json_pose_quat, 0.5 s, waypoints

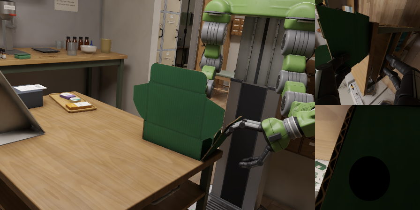R 628 -81 895, 83 -2 -56, -10 98 -17, 4, tips 19 -14 145, 18 5 145, -18 0 144, -18 -19 146. L 597 232 932, 23 -78 -58, -7 58 -81, 84, tips 18 52 147, 18 -49 147, -18 -49 147, -18 50 147. Base. Camera 1355 527 1277, -74 -61 -30, -65 75 9
{"right": {"position": [0.628, -0.081, 0.895], "rotation": [0.467, -0.083, 0.879, -0.054], "gripper": 0.004, "thumb": [0.019, -0.014, 0.145], "index": [0.018, 0.005, 0.145], "middle": [-0.018, 0.000, 0.144], "ring": [-0.018, -0.019, 0.146]}, "left": {"position": [0.597, 0.232, 0.932], "rotation": [0.086, -0.086, 0.886, -0.448], "gripper": 0.084, "thumb": [0.018, 0.052, 0.147], "index": [0.018, -0.049, 0.147], "middle": [-0.018, -0.049, 0.147], "ring": [-0.018, 0.050, 0.147]}, "base": [0.000, 0.000, 0.000]}

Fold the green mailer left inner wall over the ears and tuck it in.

{"right": {"position": [0.629, -0.081, 0.894], "rotation": [0.470, -0.084, 0.877, -0.055], "gripper": 0.000, "thumb": [0.019, 0.004, 0.136], "index": [0.018, -0.022, 0.128], "middle": [-0.018, -0.022, 0.130], "ring": [-0.018, 0.012, 0.130]}, "left": {"position": [0.602, 0.187, 0.954], "rotation": [0.096, -0.086, 0.900, -0.416], "gripper": 0.071, "thumb": [0.018, 0.045, 0.147], "index": [0.018, -0.041, 0.147], "middle": [-0.018, -0.042, 0.147], "ring": [-0.018, 0.042, 0.147]}}
